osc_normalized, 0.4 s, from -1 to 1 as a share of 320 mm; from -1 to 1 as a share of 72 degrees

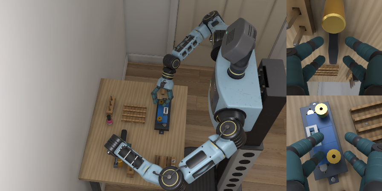R 335 -137 71, 19 61 -77, 95 -30 0, 32, tips 19 -24 131, 19 24 131, -19 25 132, -19 -25 132. L 517 149 74, -1 -35 -94, 100 -2 -1, 32, tips 19 24 131, 19 -24 131, -19 -24 131, -19 24 131. Base. Camera 357 877 1606, 4 -56 -82, -100 -7 0

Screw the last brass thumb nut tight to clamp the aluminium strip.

[-0.005, -0.012, 0.000, -0.176, 0.053, 0.000, 0.43, 0.000, 0.000, 0.000, 0.000, 0.000, 0.000, 0.000, -0.003, -0.003, 0.000, 0.005, -0.002, 0.000, 0.000, 0.000, 0.000, 0.000, 0.000, 0.41, 0.000, 0.000, 0.000, 0.000, 0.000, 0.000, 0.000, 0.000, 0.000, 0.000, 0.000, 0.000, 0.000, 0.000, 0.000]
